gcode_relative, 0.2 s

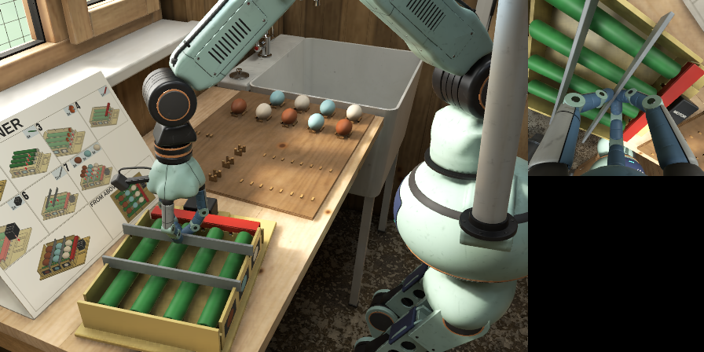R 397 396 91, -2 6 -100, 17 -98 -6, 2, tips 0 -12 146, 6 4 145, -6 4 145. Base. Camera -12 955 650, 34 -77 -55, -91 -41 0

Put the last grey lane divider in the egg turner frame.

G91 G1 X0.3 Y-0.7 Z-1.1 A0.0 B0.0 C0.0 S0.0
